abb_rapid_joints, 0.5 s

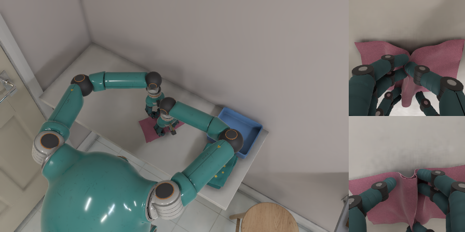R joints 101 49 -79 108 84 -78 -58, 458 -53 826, 4 7 -100, -77 64 2, 29, tips 0 -24 145, 12 22 147, -12 22 147. L joints 98 37 -66 85 87 -92 -151, 510 21 846, -8 -6 -99, 77 -64 -3, 0, tips 0 6 143, 12 -6 144, -12 -6 145. Torso joints 413. Base. Camera -254 -399 2280, 47 20 -86, 40 -92 1
T_ROB_R: MoveAbsJ [101.5,49.2,-79.0,108.3,84.0,-77.6,-58.2], vmax, fine, tool0;
T_ROB_R: g_MoveTo 29.2;
T_ROB_R: Set_thumb [0.0,-23.9,145.1];
T_ROB_R: Set_index [11.5,22.3,146.8];
T_ROB_R: Set_middle [-11.5,22.4,146.6];
T_ROB_L: MoveAbsJ [98.1,36.7,-65.8,85.0,86.5,-91.8,-151.2], vmax, fine, tool0;
T_ROB_L: g_MoveTo 0.0;
T_ROB_L: Set_thumb [0.0,5.6,142.6];
T_ROB_L: Set_index [11.5,-5.5,144.2];
T_ROB_L: Set_middle [-11.5,-5.5,144.8];
Set_torso [413.1];
Set_base [0.0,0.0,0.0];

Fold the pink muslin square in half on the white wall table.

T_ROB_R: g_MoveTo 13.6;
T_ROB_R: Set_thumb [0.0,-16.3,145.1];
T_ROB_R: Set_index [11.5,12.6,146.8];
T_ROB_R: Set_middle [-11.5,13.1,146.6];
T_ROB_L: Set_thumb [0.0,-18.9,126.3];
T_ROB_L: Set_index [11.5,14.5,133.6];
T_ROB_L: Set_middle [-11.5,14.7,133.7];
